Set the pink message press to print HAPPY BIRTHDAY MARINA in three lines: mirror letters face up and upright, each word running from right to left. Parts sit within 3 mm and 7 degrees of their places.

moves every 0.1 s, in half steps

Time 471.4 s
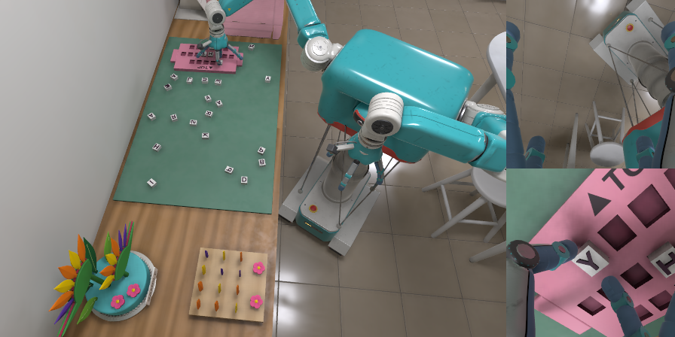C559 R469733529500600500506500600033t500477623i594500610m500523623r405500609e534652543 L572679357501600500418501558126t500573623i573500623m500427623r427500623e641637340

R510478471500504500500
R518490444500506500500m500501500
R526496418500508500500
R532496400500510500500e490494492
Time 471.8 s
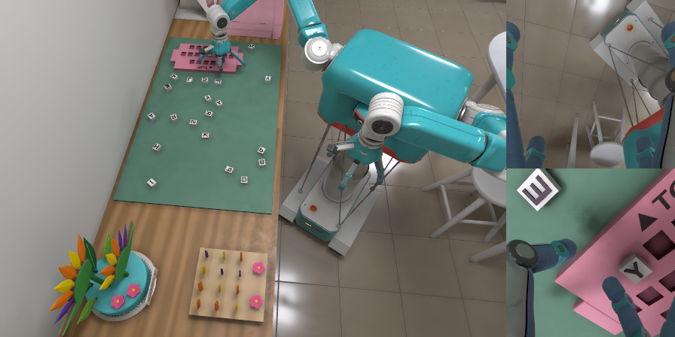C559 R474731515500600500511500599035t500476623i596500608m500524623r404500609e534649542 L572679357501600500418501558126t500573623i573500623m500427623r427500623e641637340

R536496391500510500500
R537496387498510500500
R539498386500512500500
R542498388500512498500
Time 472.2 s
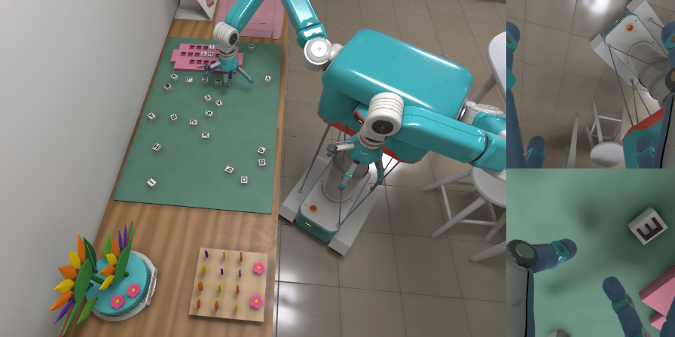C559 R481731490500600501519500598035t500476623i596500608m500524623r404500609e528648538 L572679357501600500418501558126t500573623i573500623m500427623r427500623e641637340

R542498388500512498500e443514474
R544496387498512500500e435522470
R544496387498512500500
R544496389500512500500
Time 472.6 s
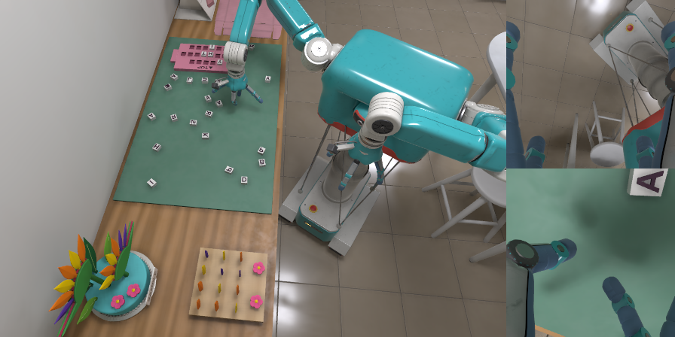C559 R490731465500600500527500596035t500476623i596500608m500524623r404500609e514652531 L572679357501600499418501558126t500573623i573500623m500427623r427500623e641637340

R544498391500512500500
R546498391500512500500
R548496390500512498500
R548496390500512500500
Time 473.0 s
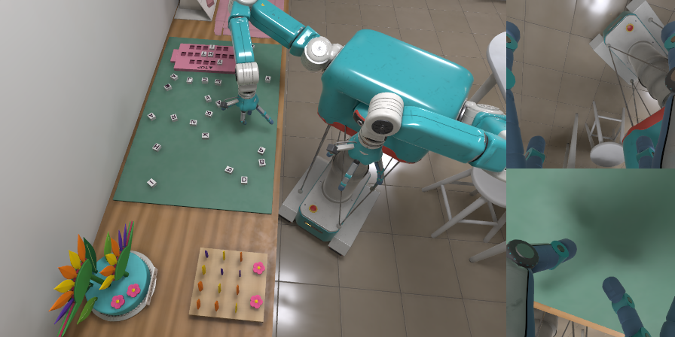C559 R500731441500600500535500594035t500476623i596500608m500524623r404500609e495661514 L572679357501600500418501558126t500573623i573500623m500427623r427500623e641637340

R548498390500512500500
R545498395500512500500e449540376
R543496404500510500500e465528385
R538498423498508500500e482520404
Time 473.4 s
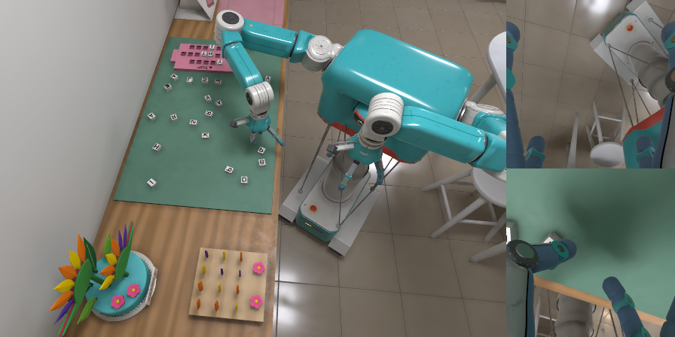C559 R509731419500600501542500591035t500476623i596500608m500524623r404500609e484670488 L572679357501600500418501558126t500573623i573500623m500427623r427500623e641637340

R529504446498506500500
R517506469
R507502488500502500500
hold
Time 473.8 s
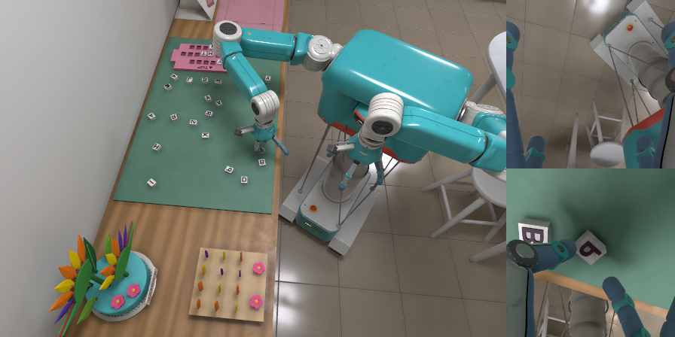C559 R512733413500600500545500589035t500476623i596500608m500524623r404500609e482672478 L572679357501600500418501558126t500573623i573500623m500427623r427500623e641637340

hold
hold
hold
R500512500
R500528500498498499500
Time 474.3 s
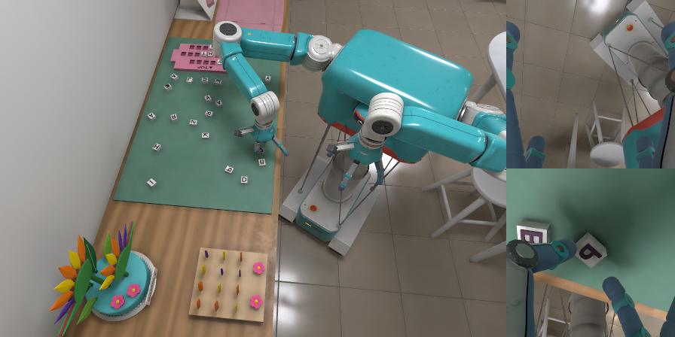C559 R512735413500600500545500589035t500476623i596500608m500524623r404500609e482673478 L572679357501600500418501558126t500573623i573500623m500427623r427500623e641637340

R500534500
R500528500500500500500t500505500m500496500
R502514501t500509500m500492500
R502502501t500503499i499500501m500496499r502500502
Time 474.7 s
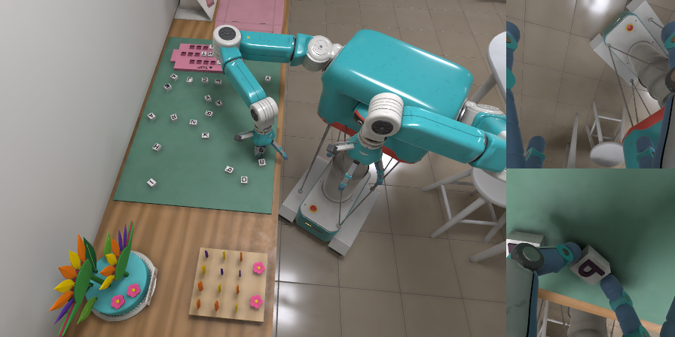C559 R512740413500600500544500590025t500482623i596500608m500520623r404500609e482676477 L572679357501600500418501558126t500573623i573500623m500427623r427500623e641637340

Rt500503500i501500500m500498500r499500500
Rt500504500m500495500
Rm500496500
Rt500501499m500498499
Rt500502498i497500502m500496498r501500501
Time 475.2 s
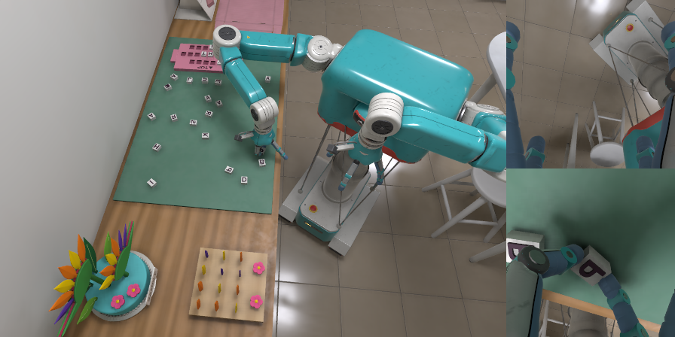C559 R512740413500600500544500590022t500483624i597500608m500519624r405500609e482676477 L572679357501600500418501558126t500573623i573500623m500427623r427500623e641637340

Ri496500503r502500501
R500498500t500505498i495500504m500495498r502500502
Rt500504499
Rr504500503
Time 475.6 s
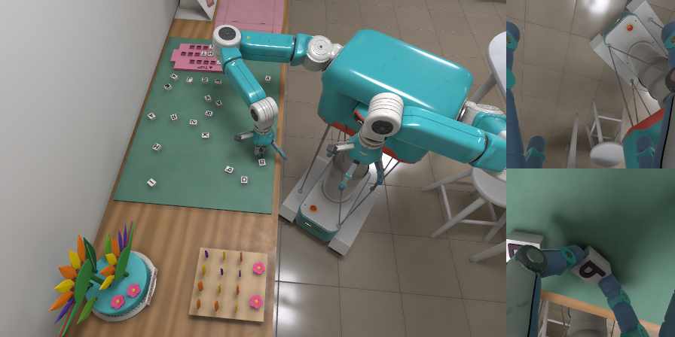C559 R512740413500600500544500590022t500483623i592500612m500518623r406500611e482676477 L572679357501600500418501558126t500573623i573500623m500427623r427500623e641637340

Ri497500502r502500501
R500494502
R500478502r502500501
R501462504
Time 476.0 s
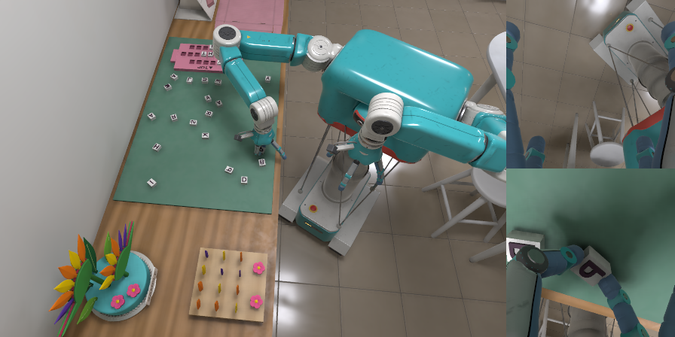C559 R512738413500600500544500590022t500483623i589500614m500518623r409500613e482675478 L572679357501600500418501558126t500573623i573500623m500427623r427500623e641637340

R494458520500498500500
R483464543500496500500
R469476571500494500500
R460490593500492500500
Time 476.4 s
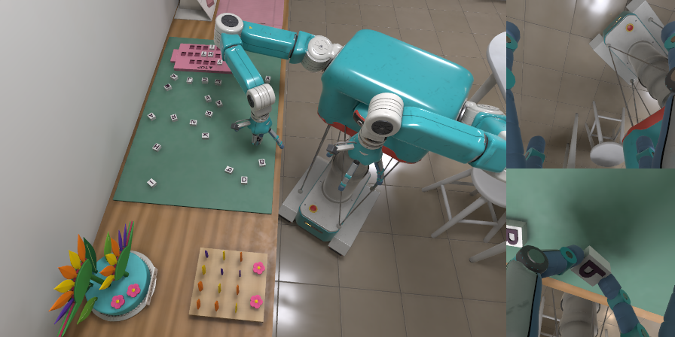C559 R508731422500600500542500591022t500483623i589500614m500518623r411500614e484670489 L572679357501600500418501558126t500573623i573500623m500427623r427500623e641637340

R455498605500490500500
R452500612500488500500
R451498614500488500500
R451498614500488500500
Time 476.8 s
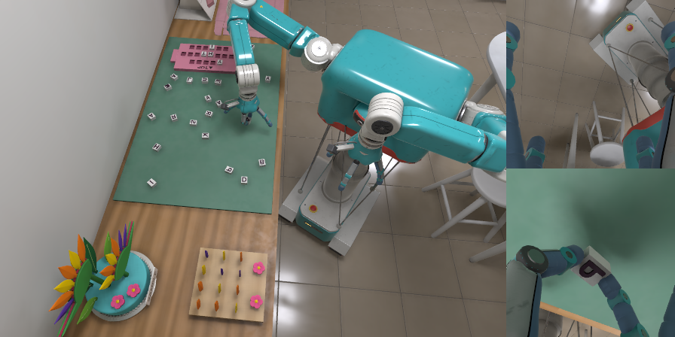C559 R498731445500600500534500594022t500483623i589500614m500518623r411500614e496660515 L572679357501600500418501558126t500573623i573500623m500427623r427500623e641637340

R451498614500490500500e586454587
R449498615500490502500
R448498613500488502500
R451498614502488500500
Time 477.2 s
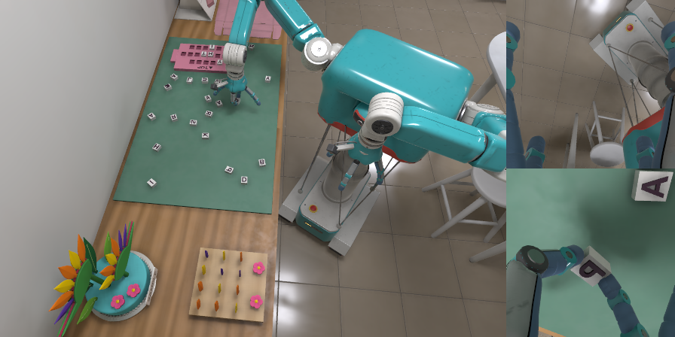C559 R488731470500600500527500596022t500483623i589500614m500518623r411500614e514651531 L572679357501600500418501558126t500573623i573500623m500427623r427500623e641637340

R451498614502488500500e564484536
R449498615500488500500e554492530
R449498615500488500500e542496523
R451498614500488502500e531500517
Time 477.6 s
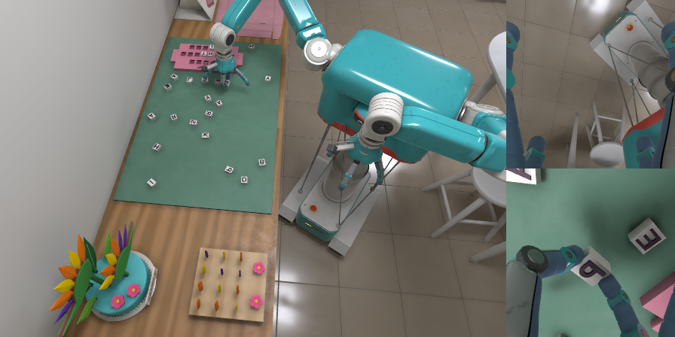C559 R477731495500600500519500598022t500483623i589500614m500518623r411500614e526649537 L572679357501600500418501558126t500573623i573500623m500427623r427500623e641637340

R450500612500488502500e520504514
R450500610500488502500e508508508
R454498603502488500500e501512506
R460498592502490500500
